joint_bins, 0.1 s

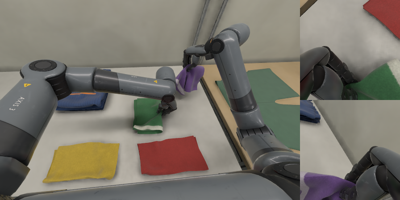R joints 27 37 -1 117 53 -91 1, 588 -232 1018, 9 6 -99, 84 54 11, 1, tips 19 31 123, 24 50 125, 6 48 125, -13 48 121. L joints 84 27 -86 104 83 -68 4, 431 -94 857, 1 47 -88, 0 88 47, 5, tips 13 -31 123, 24 -51 125, 6 -54 125, -13 -53 122. Torso joints 617. Base. Head -5 52. Camera 125 -7 1365, 61 -5 -79, -9 -100 0

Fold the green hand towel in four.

128 128 128 128 128 128 128 0 128 128 128 128 128 128 128 128 128 128 128 128 128 128 128 128 128 128 128 109 128 134 128 128 122 128 128 126 127 128 127 127 128 128 128 128 128 128
